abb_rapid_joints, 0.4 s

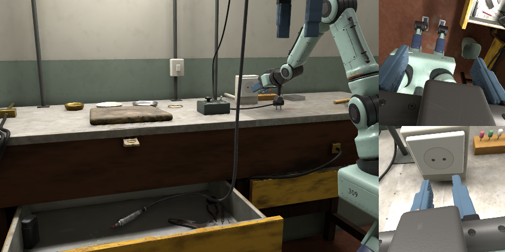R joints 104 -2 19 121 -12 -26 15, 11 -729 413, 12 -90 -41, -99 -14 2, 31. L joints -64 32 -23 44 -9 114 39, 291 -59 624, 0 0 -100, 0 -100 0, 94. Torso joints 286. Camera 747 617 599, -29 -93 -23, -95 30 0
T_ROB_R: MoveAbsJ [104.2,-2.1,19.2,120.9,-11.5,-26.0,14.7], vmax, fine, tool0;
T_ROB_R: g_MoveTo 31.0;
T_ROB_L: MoveAbsJ [-63.5,32.3,-22.9,43.7,-8.9,113.5,38.6], vmax, fine, tool0;
T_ROB_L: g_MoveTo 94.0;
Set_torso [286.3];

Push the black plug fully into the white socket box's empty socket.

T_ROB_R: MoveAbsJ [109.8,0.8,8.3,119.5,-64.7,-45.9,47.7], vmax, fine, tool0;
T_ROB_R: g_MoveTo 44.0;
